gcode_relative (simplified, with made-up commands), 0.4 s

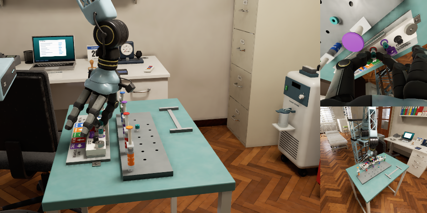R 472 -245 74, -17 7 -98, -71 -70 8, 10, tips 0 -18 176, 30 109 169, 0 15 179, -30 109 169. Camera 395 -1228 466, 25 91 -34, 96 -27 -1

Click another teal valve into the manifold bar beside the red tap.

G91 G1 X-0.2 Y0.5 Z-2.0 A0.0 B0.0 C0.0 S0.0
